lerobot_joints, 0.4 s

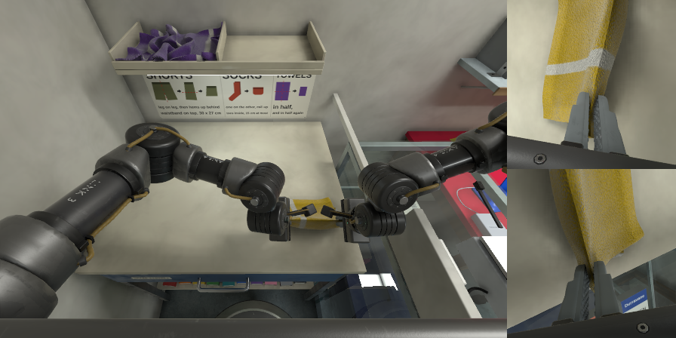R joints 88 36 -128 135 -64 -51 -85, 404 -266 224, 40 -1 -92, 92 -1 40, 8. L joints 73 -4 -103 106 -67 -47 96, 407 -104 226, 37 -35 -86, -92 2 -40, 7. Torso joints 803. Base. Head 0 52. Camera 126 0 831, 62 0 -78, 0 -100 0
{"right_j1.pos": 87.9, "right_j2.pos": 35.8, "right_j3.pos": -127.7, "right_j4.pos": 134.9, "right_j5.pos": -63.8, "right_j6.pos": -50.9, "right_j7.pos": -85.2, "right_grip.pos": 7, "left_j1.pos": 72.5, "left_j2.pos": -4.0, "left_j3.pos": -102.6, "left_j4.pos": 106.2, "left_j5.pos": -67.5, "left_j6.pos": -47.1, "left_j7.pos": 96.2, "left_grip.pos": 7, "t1.pos": 803.0, "forward.pos": 0.0, "left.pos": 0.0, "turn_left.pos": 0.0, "pan.pos": 0.0, "tilt.pos": 51.6}

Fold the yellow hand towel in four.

{"right_j1.pos": 83.6, "right_j2.pos": 36.6, "right_j3.pos": -125.5, "right_j4.pos": 135.0, "right_j5.pos": -65.4, "right_j6.pos": -48.0, "right_j7.pos": -85.3, "right_grip.pos": 4, "left_j1.pos": 69.5, "left_j2.pos": -3.8, "left_j3.pos": -102.4, "left_j4.pos": 106.6, "left_j5.pos": -67.3, "left_j6.pos": -44.3, "left_j7.pos": 97.4, "left_grip.pos": 4, "t1.pos": 802.7, "forward.pos": 0.0, "left.pos": 0.0, "turn_left.pos": 0.0, "pan.pos": 0.0, "tilt.pos": 51.5}
